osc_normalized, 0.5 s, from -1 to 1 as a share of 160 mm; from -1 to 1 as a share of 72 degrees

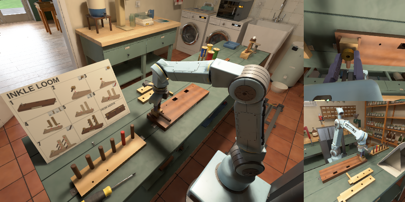R 506 115 83, -1 0 -100, 31 -95 0, 30. Camera 140 576 601, 51 -57 -65, -72 -70 5

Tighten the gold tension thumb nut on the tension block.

[0.066, 0.035, -0.007, 0.007, 0.005, 0.532, -0.15]
